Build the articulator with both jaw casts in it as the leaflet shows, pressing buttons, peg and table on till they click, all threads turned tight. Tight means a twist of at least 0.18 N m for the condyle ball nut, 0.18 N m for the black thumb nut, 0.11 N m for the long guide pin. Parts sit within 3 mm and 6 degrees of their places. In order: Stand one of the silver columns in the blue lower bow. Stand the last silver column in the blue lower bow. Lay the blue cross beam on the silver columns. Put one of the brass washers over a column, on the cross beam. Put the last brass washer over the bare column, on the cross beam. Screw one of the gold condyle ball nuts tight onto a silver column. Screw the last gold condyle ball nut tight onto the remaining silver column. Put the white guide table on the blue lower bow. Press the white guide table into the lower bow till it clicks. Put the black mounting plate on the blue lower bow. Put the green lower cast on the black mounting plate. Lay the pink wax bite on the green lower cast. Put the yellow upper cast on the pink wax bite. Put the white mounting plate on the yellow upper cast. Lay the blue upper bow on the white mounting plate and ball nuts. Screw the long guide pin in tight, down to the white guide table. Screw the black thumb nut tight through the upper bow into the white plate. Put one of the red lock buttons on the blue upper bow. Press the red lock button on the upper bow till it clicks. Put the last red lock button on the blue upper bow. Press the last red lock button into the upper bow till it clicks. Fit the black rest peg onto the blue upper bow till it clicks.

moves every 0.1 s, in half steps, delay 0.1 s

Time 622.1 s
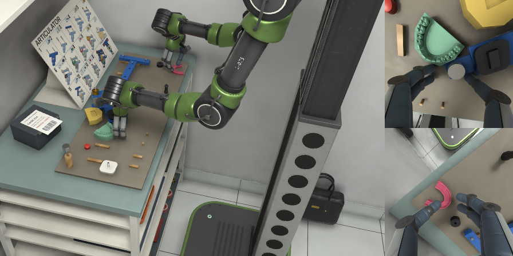C544 R503765623501600500431500427029t500477646i512522647m488523647e568694574 L461771529500600500508500600056t500538646i512465647m488465647e533691472

R494486489500496502500t500493500i500507500m500506500 L504482499
R481474477500490500500m500506500 L505464497
R460456455500478500500 L505452497
R439442435500468500500 L505448497t500503500i500496500m500497500
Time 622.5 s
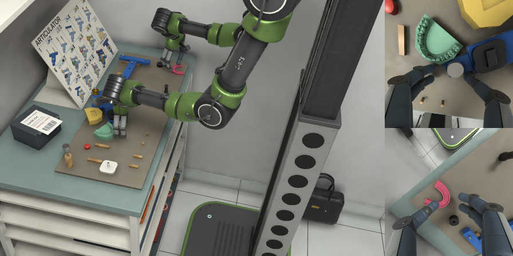C544 R502764622500600500432500426039t500471646i512527647m488527647e568694573 L461769529499600500508500600055t500537646i512465647m488465647e534691472

R421432414500456502500 L493456495500512498500t500511500i500488500m500488500
R408430403500448502500 L476464493500526498500i500488500
R403434396500440502500 L455470489498552500500
R400440394498436500500 L440474486498576500500
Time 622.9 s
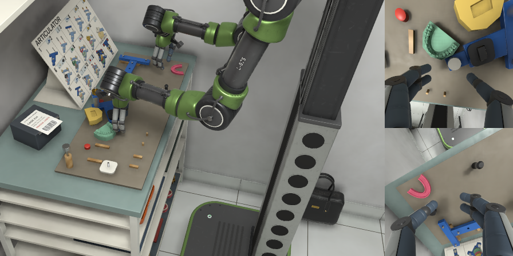C544 R491754610500600501449501414042t500470646i512529647m488529647e565693572 L460762529500600500513500599071t500545646i512456647m488456647e534691472

R398446393498434500500 L432480486500586500500
R396452391498432500500 L434490487500584498500
R395460389498432500500 L447502489500566498500
R397468387498434502500 L461510492500546500500
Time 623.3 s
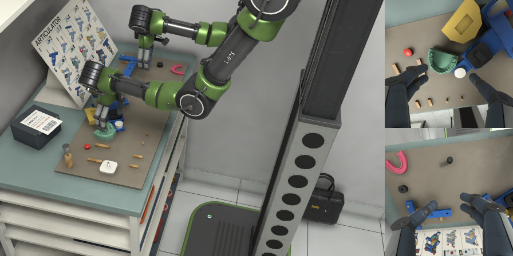C544 R475746594500600500483500402042t500470646i512529647m488529647e558692570 L450759527500600500553501585078t500548646i512453647m488453647e519686477

R397480387498438502500 L480510494500526500500
R399492388500444502500
R407506399500452502500
R420516412500462502500
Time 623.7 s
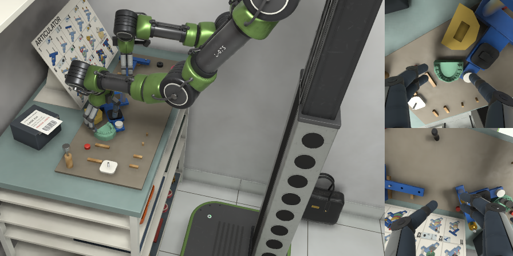C544 R458742576500600500517500402042t500470646i512529647m488529647e547689566 L445760526500600500569500573078t500548646i512453647m488453647e510681480

R439520435498474502500 L500498500
R460518455498482500500
R478512474
hold
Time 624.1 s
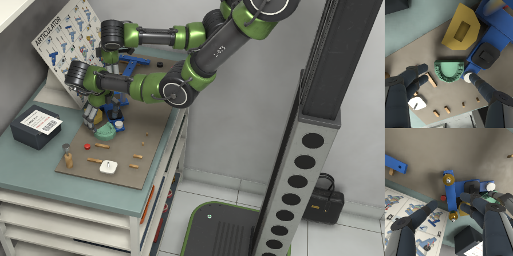C544 R447745564500600500534500406042t500470646i512529647m488529647e538686562 L445761526500600500569500572078t500548646i512453647m488453647e510681480

hold
R502500500
hold
hold
hold
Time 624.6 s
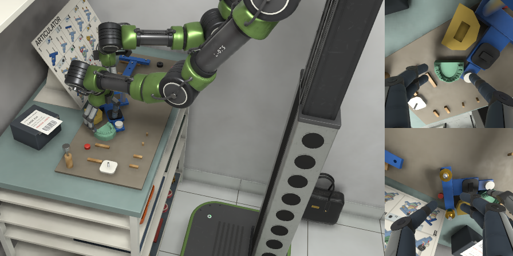C544 R445746562500600500536500407042t500470646i512529647m488529647e537685562 L445760526500600500569500572078t500548646i512453647m488453647e510681480

hold
hold
R502498502
R502500502
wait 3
R502514500
R504530501500500502500
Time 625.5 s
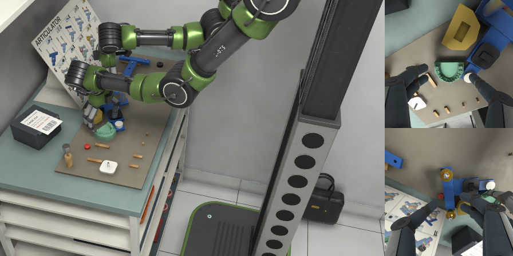C544 R445746563500600500536500407042t500470646i512529647m488529647e537685562 L445761526500600500569500572078t500548646i512453647m488453647e510681480

R504544501
R504550501500502502500
R504544499
R504534499
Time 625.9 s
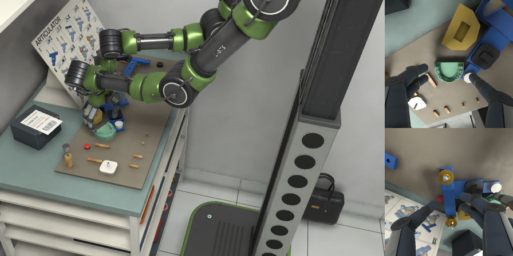C544 R446753563499600500536500407042t500470646i512529647m488529647e537685562 L445760526500600500569500572078t500548646i512453647m488453647e510681480

R502520500
R502510500
hold
Rt500504500i500495500m500495500
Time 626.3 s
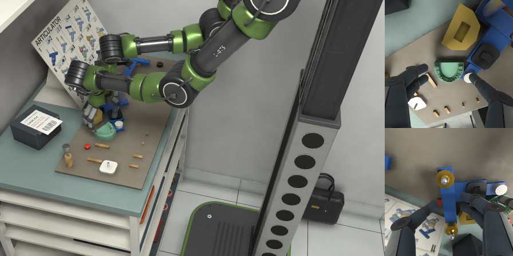C544 R446757563499600500536500407042t500470646i512529647m488529647e536685562 L445761526500600500569500572078t500548646i512453647m488453647e510681480

Rt500505500i500494500
Rt500505500m500494500
Rt500505500i500494500m500494500
Rt500505500i500494500m500494500
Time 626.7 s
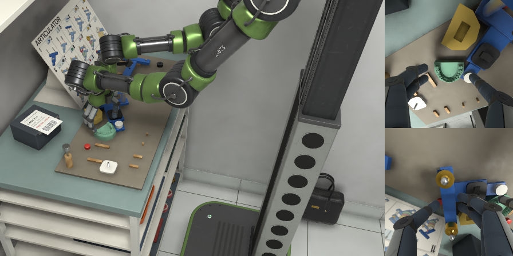C544 R446757563499600500536500407032t500474646i512524647m488524647e536685562 L445760526500600500569500572078t500548646i512453647m488453647e510681480

Rt500505500i500494500m500494500
Rt500505500i500494500m500494500
Rt500505500i500499500m500499500
Rt500503500
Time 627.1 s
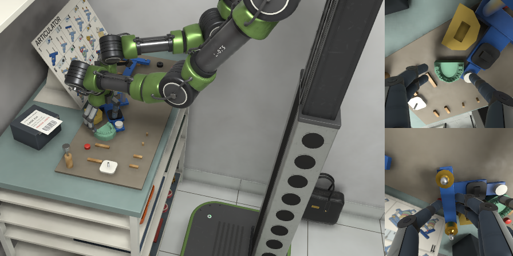C544 R446757562499600500536500407021t500480646i512519648m488519647e536685562 L445760526500600500569500572078t500548646i512453647m488453647e510681480

Rt500508497i500492497m500492497
Rt500516493i500484494m500484494
Rt500522489i500479492m500479492
Ri500480492
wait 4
R502496500
hold
hold
R513492503
R526492507500498500500
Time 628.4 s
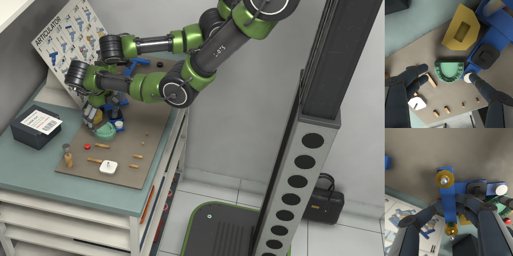C544 R446757563499600500536500407018t500482645i512517647m488518647e536685562 L445761526500600500569500572078t500548646i512453647m488453647e510681480

R537492509500490500500
R541492510500480500500
R539494508502470500500
R534498507502462500500
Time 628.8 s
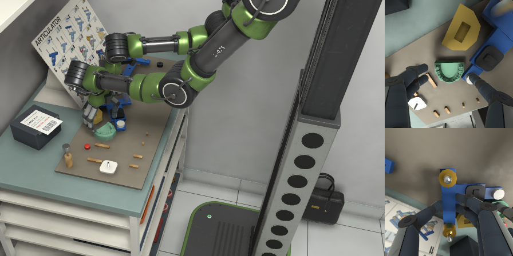C544 R450756564499600499541500409018t500482645i512518647m488516646e541687563 L445761526500600500569500572078t500548646i512453647m488453647e510681480

R527498504502456500500
R523496503500454500500
R521496502500454500500
R519496502500454500500
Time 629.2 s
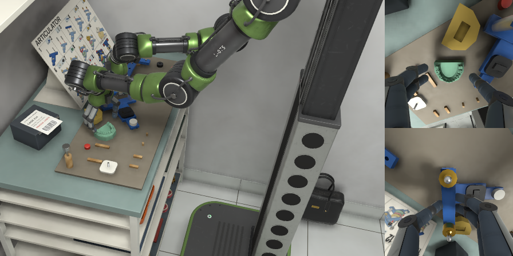C544 R454756564500600500560500420018t500482645i512518647m488516646e549690564 L445761526500600500569500572078t500548646i512453647m488453647e510681480

R518496500500454502500
R516496501500452502500
R516496499500452502500
R518496498502452500500
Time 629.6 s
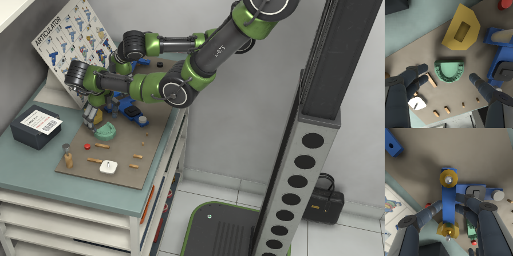C544 R456756564499600499578500437018t500482645i512518647m488516646e555692566 L445761526500600500569500572078t500548646i512453647m488453647e510681480

R518496498502454500500i500479491m500484493
R516494497500454500500
R517496494500454502500
R519496492500456502500
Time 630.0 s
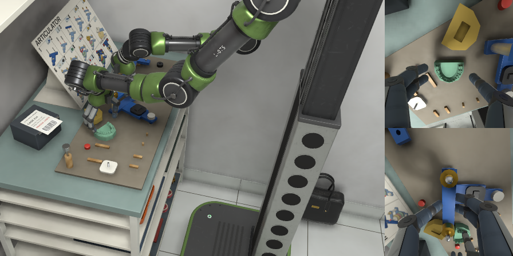C544 R459756564500600500591500458018t500482645i512518647m488516646e560693567 L445761526500600500569500572078t500548646i512453647m488453647e510681480

R519498492500464502500
R519500492500472500500
hold
R509498496
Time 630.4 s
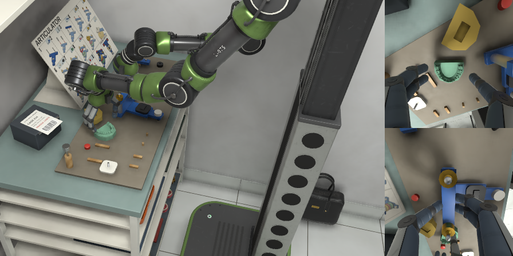C544 R461756563500600500597500475018t500482645i512518647m488516646e564693568 L445760526500600500569500572078t500548646i512453647m488453647e510681480

hold
hold
hold
R506498499t500519492i500482493m500486495 L504512499500492500500
R506500499t500514495i500487496m500490497 L506528499500484500500
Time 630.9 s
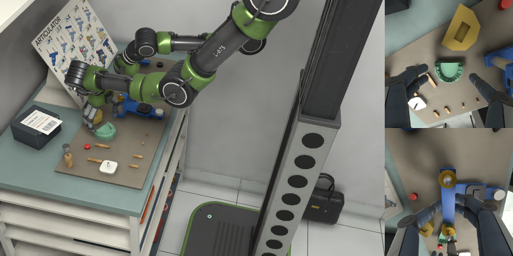C544 R462757562500600500597500477018t500481645i512517647m488516646e565693568 L445761526500600500569500572078t500548646i512453647m488453647e510681480

Rt500505499i500495499m500497499 L505544497500482500500
Rt500499500i500501500m500501500 L505550497502484500500
Rt500499500i500502500m500502500 L504544497
Rt500498499i500504500m500504500 L502534500t500497500i500504500m500504500
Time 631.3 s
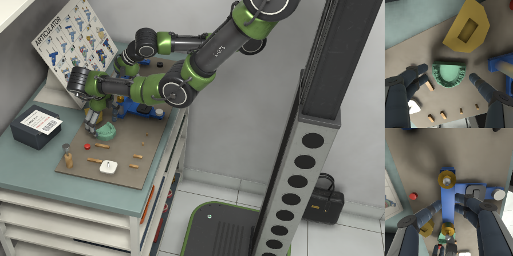C544 R462757562500600500597500478021t500479646i512518647m488516647e565693568 L445766526500600500563500578078t500548646i512453647m488453647e509681480

Rt500497499i500505500m500505500 L502520500t500489500i500512500m500511500
Rt500493500i500508500m500509500 Lm500511500
Rt500493500 Lt500497500i500503500m500503500
Rt500497501 Lt500493499i500504500m500505500
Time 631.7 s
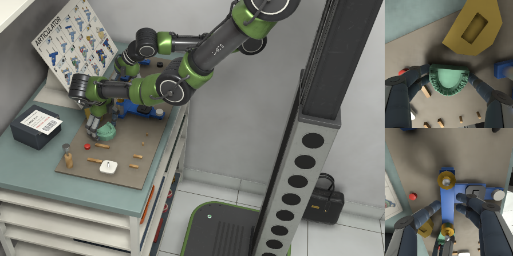C544 R462757562500600500597500478030t500475645i512523647m488521647e565693568 L445771526500600500561499579067t500543646i512459647m488459647e507680481

Lt500487498i500508499m500508499
R500496500 Lm500509499
R500482500m500501500 Lt500486498i500512499m500512499
R502464500500502500500
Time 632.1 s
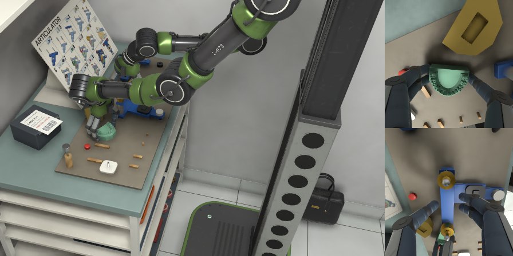C544 R462757562500600500597500478038t500472646i512527647m488526647e565693568 L445771526500600500561500579066t500542646i512459647m488459647e507680481

R505442503500510500500
R511430512500522500500
R525430532500540500500
R540440553500558500500
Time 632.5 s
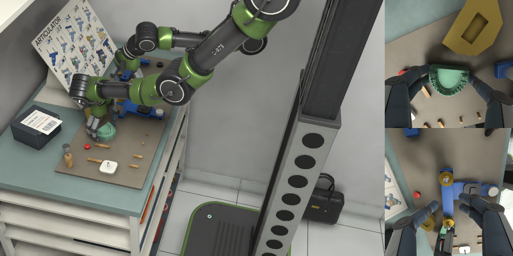C544 R462750563500600499596500473038t500472646i512527647m488527647e566693568 L445771526500600500561500579065t500542645i512459647m488459647e507680481

R558462580500580500500
R572484601500598500500
R581506612502612498500
R584520617502620498500
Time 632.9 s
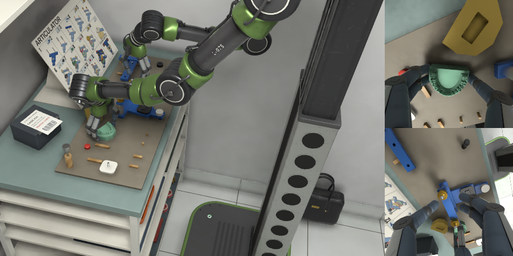C544 R470742574499600499580500439038t500472646i512527647m488527647e570694569 L445771526500600500561500579065t500542645i512459647m488459647e507680481

R583534615502622498500
R581542616502624498500
R583550613502624498500
R581556614504622497500
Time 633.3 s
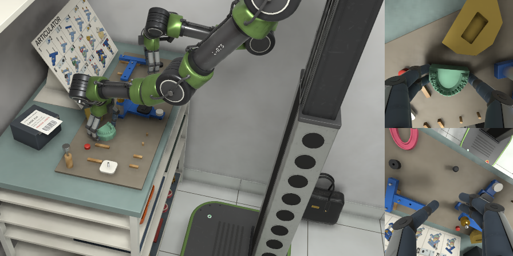C544 R482747592500600499526499404038t500472646i512527647m488527647e574694569 L445771526500600500561500579065t500542645i512459647m488459647e507680481

R581562612504616497500
R580564608504606497500
R571562597502590498500
R562556583502570500500
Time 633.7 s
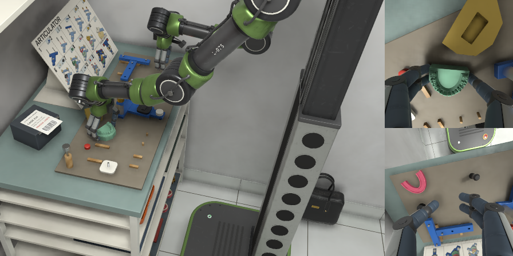C544 R495756610500600499463499407038t500472646i512527647m488527647e571694571 L445771526500600500561500579065t500542645i512459647m488459647e507680481

R548546562502550500500
R533532542502532500500
R519518525
hold
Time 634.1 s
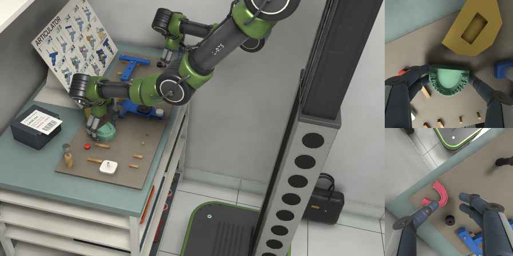C544 R503764621500600500435500424038t500472646i512527647m488527647e569694573 L445771526500600500561500579065t500542645i512459647m488459647e507680481

hold
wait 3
R502500498
R501500496500502500500
hold
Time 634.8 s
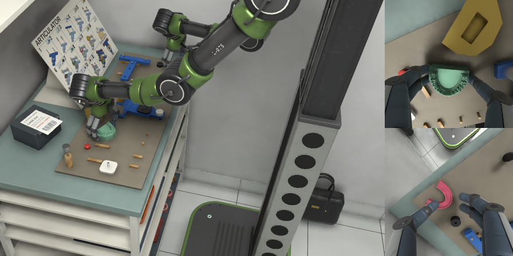C544 R504765623500600500433500426038t500472646i512527647m488527647e569694573 L445771526500600500561500579065t500542645i512459647m488459647e507680481

hold
R502500498500500500500
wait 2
Rt500497501i500502501m500502501
Rt500486503i500513503m500514503
Rt500470503i500529503m500530503
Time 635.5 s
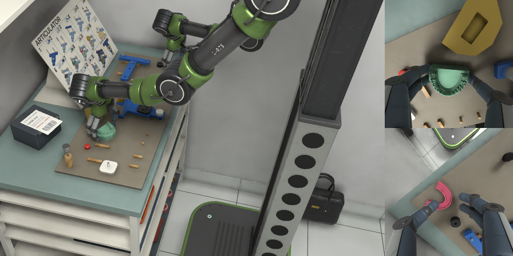C544 R504766623500600500432500427039t500472646i512528647m488527647e569694573 L445771526500600500561500579065t500542645i512459647m488459647e507680481

Rt500461500i500536500m500539500
Rt500468498i500535497m500534497
Rt500479496i500522496m500521496
hold
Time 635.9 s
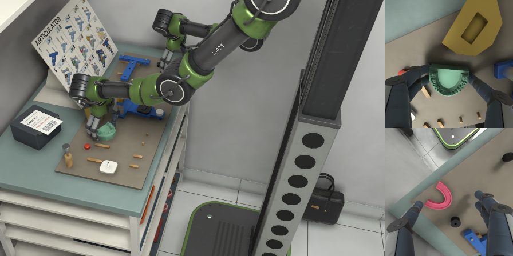C544 R504766623500600500432500427112t500434648i512563650m488564649e569694573 L445771526500600500561500579065t500542645i512459647m488459647e507680481

hold
hold
Rt500508500i500492500m500492500 L504488497
Rt500512500i500488500m500488500 L509478494500498500500
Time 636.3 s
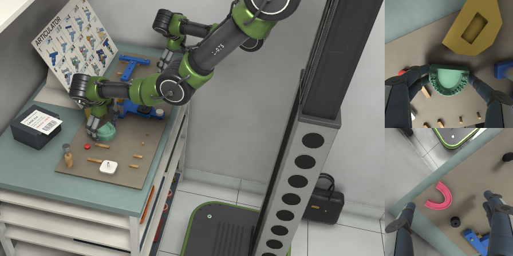C544 R504766623500600500432500427126t500425646i512573647m488573647e569694573 L445771526500600500561500579065t500542645i512459647m488459647e507680481

Ri500489500m500489500 L530468486500496500500
Rt500510499i500490499m500490499 L555464478500492500500
Rt500510499i500490499m500489499 L585458488500486500500
Rt500511500i500489500m500489500 L606454509500480500500
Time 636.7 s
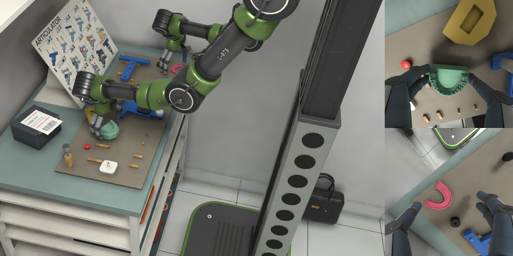C544 R504766623500600500432500427102t500439646i512558647m488558647e569694573 L450767524500600500559500581065t500542645i512459647m488459647e514684478

R502498500t500512500i500490500m500490500 L618454545500474500500
Rt500504500i500497500m500497500 L617460580500470500500
Rt500502500i500498500m500497500 L601472612500468500500
Rt500502500i500498500m500498500 L582484628500468500500
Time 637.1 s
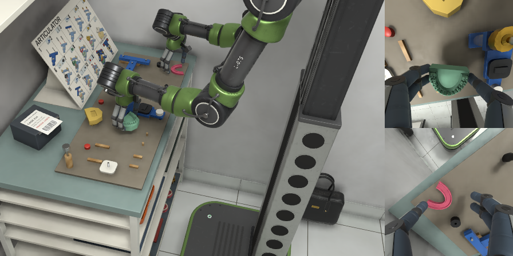C544 R504765623500600500432500427082t500450646i512549647m488549646e568694573 L468760531500600500547500588065t500542645i512459647m488459647e532691473

Rt500508500i500494500m500493500 L555496627500472500500
Rt500502500i500498500m500498500 L532506616502478500500
R502498498t500507500i500494500m500494500 L512510589502486500500
Rt500498500i500501500m500501500 L503510563502492500500
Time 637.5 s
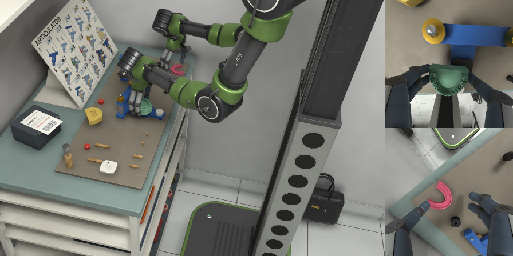C544 R504766623500600500432500427074t500454646i512546647m488545646e568694573 L476760551500600499534501594065t500542645i512459647m488459647e535691477

Ri500501500 L499506535
Rm500503500
L501498504
hold
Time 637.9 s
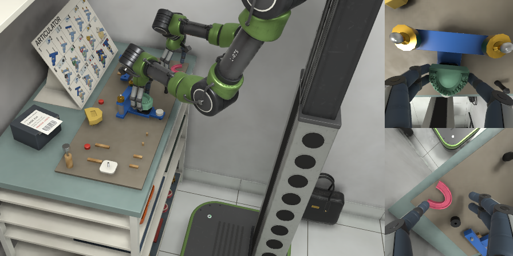C544 R504766623500600500432500427075t500453646i512546647m488545647e568694573 L476761557500600499532501595065t500542645i512459647m488459647e532689482

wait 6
L501498496
hold
hold
hold
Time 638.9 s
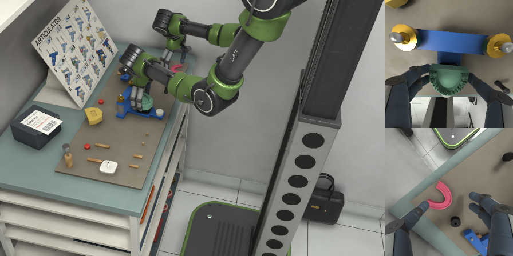C544 R504765623500600500432500427076t500453646i512546647m488546647e568694573 L476761557500600500532500595065t500542645i512459647m488459647e532689482

Rt500504498i500496497m500496497 L502504498500498500500
Rt500505496i500495496m500495496 L501510496
Rt500505495i500495495m500495495 L501512496
Rt500503500i500498500m500497500 L501512496
Rt500501498i500499498m500499498 L502512498
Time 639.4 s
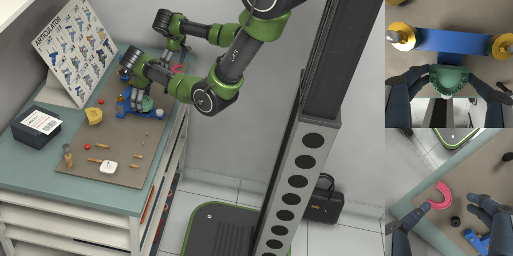C544 R504765623500600500432500427065t500458642i512540642m488540642e568694573 L476763557500600499531501595065t500542645i512459647m488459647e532689482

L502512498
hold
hold
hold
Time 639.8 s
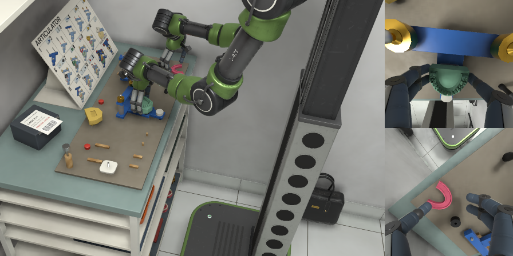C544 R504765623500600500432500427063t500459640i512539641m488539641e568694573 L476765557500600499531500595065t500542645i512459647m488459647e531689482

hold
Rt500508489i500492489m500492489 Lt500493499i500506499m500506499
Rt500512489i500488489m500488489 Lt500501500i500501500m500501500
Rt500511491i500489492m500489492 Lt500501500i500498500m500498500
Rt500501500i500501500m500501500 Lt500502500i500497500m500497500
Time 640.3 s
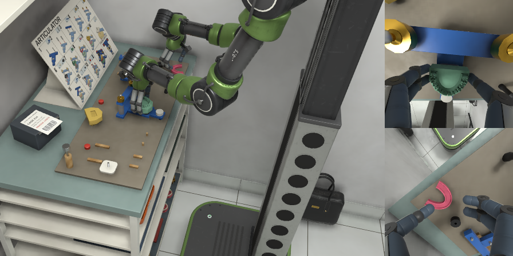C544 R504765623500600500432500427045t500468631i512530632m488530632e568694573 L476765557500600500531500595068t500543645i512458647m488459647e531689482

Rt500505498i500496499m500496499 Lt500503500i500496500m500496500
Rt500503499i500498499m500498499 L502500498
Rt500506497i500495498m500495498 Lt500503500
Rt500501500i500499500m500499500
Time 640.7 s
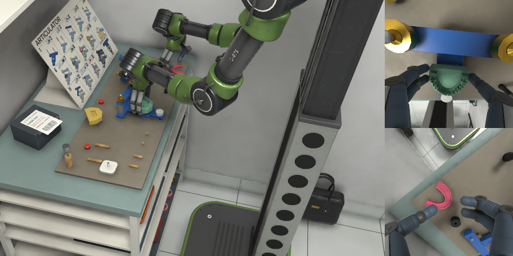C544 R504765623500600500432500427037t500473630i512527631m488527631e568694573 L476765557500600499531500595074t500546645i512455647m488455647e531689482

R500506498500502500500t500505500i500495500m500495500 Lt500501500
R500520498500504500500i500495500m500495500
R500536498500506500500i500495500m500495500 L502488498
R500546500500506500500t500502499i500498499m500499499 L502470498
R500546500t500501500i500499500m500499500 L502450498502498500500t500501500i500498500m500498500
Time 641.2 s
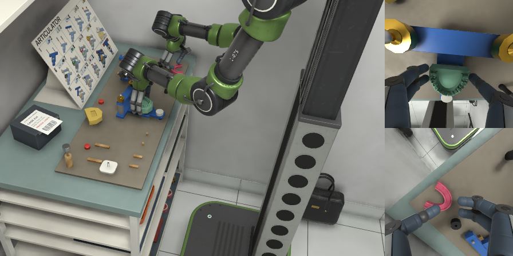C544 R504768623500600500431500428027t500478629i512522631m488522630e567694574 L476765557500600499531500595075t500547645i512454647m488455647e531689482

R500540498 L500434498502496500500
R502528498 L484426491500486500500
L457424482500474500500t500501500
Rt500505500i500495500m500495500 L420434468500458500500
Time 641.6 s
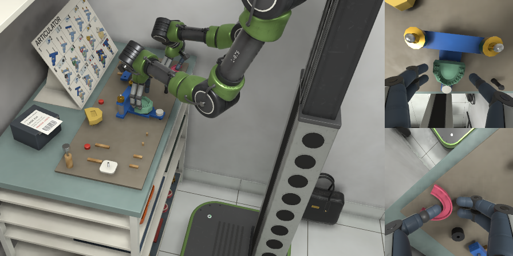C544 R503775623501600500430500429025t500478629i512521630m488521630e565693575 L475756557500600500528500596078t500548645i512453647m488453647e533690481

L380452455500440500500
Ri500495500m500495500 L352478447500428500500
Rt500504500i500495500m500495500 L341506441500422500500
Rt500504500i500495500m500495500 L349528444500428502500
